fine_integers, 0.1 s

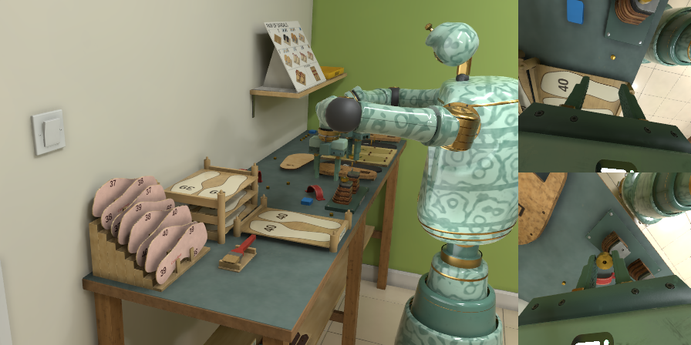R 409 -149 139, -1 0 -100, -85 52 1, 26. L 430 138 144, 0 0 -100, -100 1 0, 52. Base. Camera 41 1692 645, 35 -89 -30, -93 -38 2
40858,-14896,13858,15314,-27365,-122,2578,42996,13761,14366,-22032,22355,7,5201,0,0,0

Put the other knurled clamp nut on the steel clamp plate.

40377,-14130,14061,18360,-25405,-116,60,43000,13783,14362,-22035,22354,6,5201,-2,-9,1
